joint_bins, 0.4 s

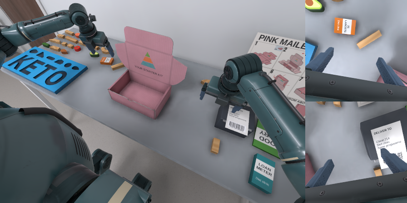R joints 93 64 -84 104 83 -86 43, 498 -326 885, 27 -2 -96, -6 -100 0, 109. L joints 92 49 -84 91 79 -87 54, 559 276 886, 28 4 -96, 21 -98 2, 100. Torso joints 258. Base. Camera 114 -257 1303, 53 29 -80, 46 -89 -1

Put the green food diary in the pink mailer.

137 134 119 65 145 115 61 255 124 99 127 33 135 127 80 231 126 128 128 128
